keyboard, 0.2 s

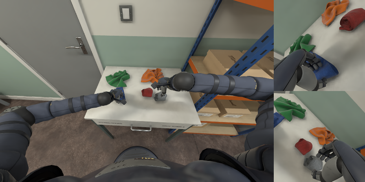R 145 445 342, 0 100 0, -14 0 99, 35, tips 15 22 124, 21 72 125, 4 71 125, -13 72 122, -27 74 109. L -128 585 378, 3 99 10, -24 10 -96, 32, tips 15 -24 124, 21 -70 125, 4 -71 125, -13 -71 122, -28 -73 109. Base. Head -5 52. Camera 1407, 0 79 62, 100 0 0

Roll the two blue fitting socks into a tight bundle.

L> f1 s2 x8 thumb 0 -2 0 index 0 3 0 middle 0 2 0 ring 0 3 0 little 0 4 0
